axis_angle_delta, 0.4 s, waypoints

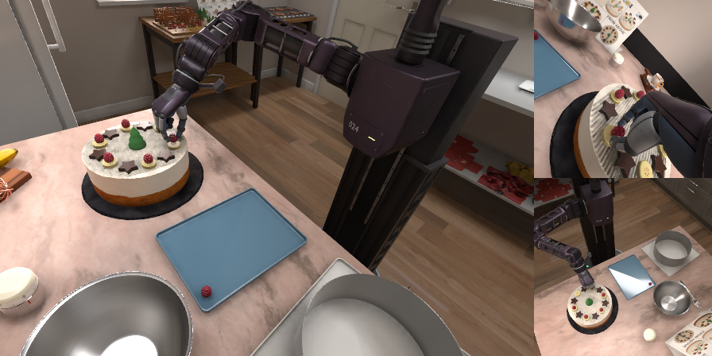R 545 -219 130, 3 1 -100, 98 22 3, 8, tips 12 24 104, 13 53 105, 6 37 61, -8 34 54, -18 33 49. Base. Camera 705 366 527, -47 -59 -66, -83 54 11

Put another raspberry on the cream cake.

position: 0.0 0.1 -0.7; rotation: -0.09 -1.00 0.02 0.1; gripper: 1.2; thumb: 0.0 -0.3 0.0; index: 0.0 0.3 0.0; middle: 0.0 0.0 0.0; ring: 0.0 0.0 0.0; little: 0.0 0.0 0.0
base: 0.0 0.0 0.0
